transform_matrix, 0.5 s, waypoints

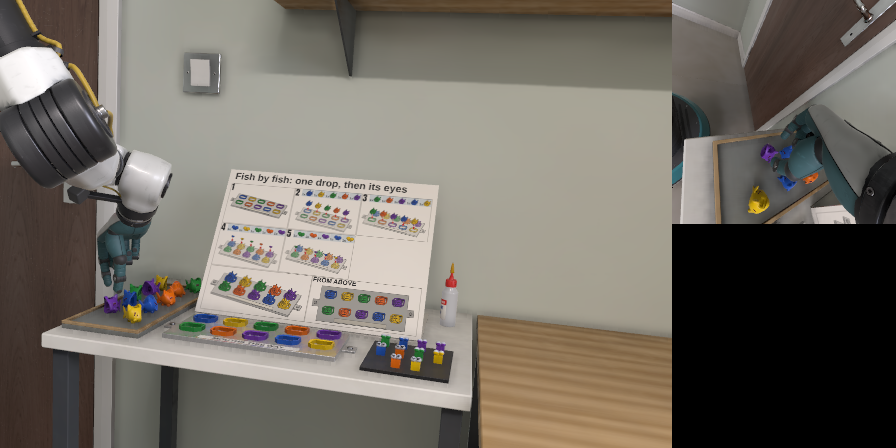R 287 -287 63, 0 0 -100, 74 68 0, 20, tips 15 22 124, 15 71 125, 6 43 74, -10 40 66, -21 39 60. Base. Camera -756 -734 336, 99 5 -13, 6 -100 6
matrix: -0.677 0.736 0.000 0.287 0.736 0.677 0.001 -0.287 0.000 0.001 -1.000 0.063; gripper: 0.020; thumb: 0.015 0.022 0.124; index: 0.015 0.071 0.125; middle: 0.006 0.043 0.074; ring: -0.010 0.040 0.066; little: -0.021 0.039 0.060
base: 0.000 0.000 0.000

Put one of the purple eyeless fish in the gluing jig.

matrix: -0.761 0.649 0.003 0.289 0.649 0.761 0.003 -0.284 0.000 0.004 -1.000 0.018; thumb: 0.014 0.022 0.125; little: -0.021 0.039 0.059
